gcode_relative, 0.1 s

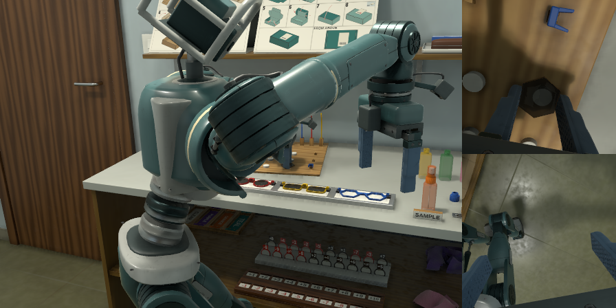R 252 -386 1087, 0 0 -100, -2 -100 0, 110. L 422 401 828, 0 0 -100, -54 -84 0, 39. Base. Camera -191 -1003 1365, 27 91 -31, 95 -30 -5

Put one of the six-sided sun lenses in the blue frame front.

T2 G91 G1 X0.0 Y0.0 Z10.0 A0.0 B0.0 C0.0 S35.7
